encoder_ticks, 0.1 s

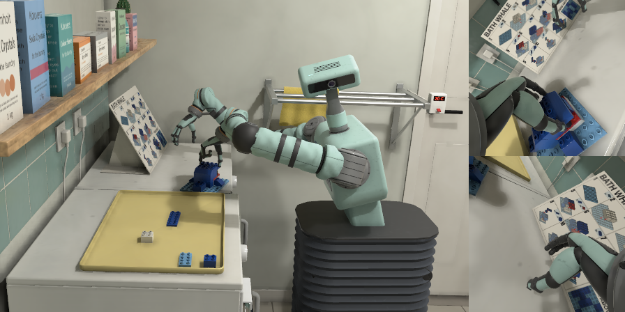R joints 65 48 17 72 99 -129 16, 639 -414 926, -1 0 -100, 86 51 -1, 64, tips 13 1 104, 18 78 105, 3 78 105. L joints 120 23 -79 89 94 -89 103, 529 -144 926, 0 0 -100, -94 34 -1, 40, tips 13 -4 105, 13 -74 106, 5 -38 53. Torso joints 126. Base. Camera 497 1696 1527, -3 -95 -30, -100 2 4
2791,2593,2241,2872,3170,579,2233,64,13,1,104,18,78,105,3,78,105,3418,2315,1148,3060,3117,1033,3222,40,13,-4,105,13,-74,106,5,-38,53,126,0,0,2048

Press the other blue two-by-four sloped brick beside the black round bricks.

2791,2593,2241,2871,3169,579,2233,64,12,0,104,18,77,106,3,77,105,3416,2311,1149,3048,3116,1036,3213,24,14,-23,104,14,-54,104,5,-38,53,126,0,0,2048
